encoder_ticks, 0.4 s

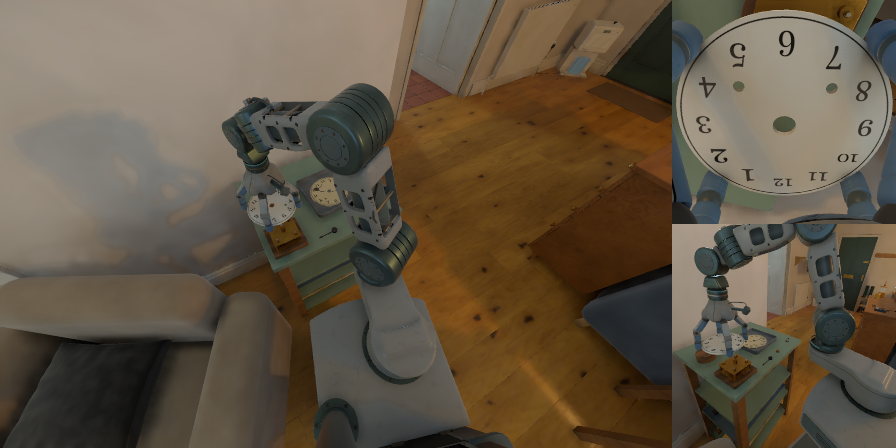R joints -4 -40 14 105 1 60 -40, 495 267 141, 2 1 -100, 11 99 1, 145, tips 0 -81 158, 82 0 158, 0 83 158, -82 0 158. Torso joints 503. Base. Camera 10 151 713, 55 -10 -83, -17 -98 0
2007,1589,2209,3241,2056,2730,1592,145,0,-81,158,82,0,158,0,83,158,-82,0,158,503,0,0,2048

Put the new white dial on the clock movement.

2001,1569,2148,3402,2045,2637,1842,130,0,-73,160,69,0,161,0,69,160,-68,0,161,503,0,0,2048
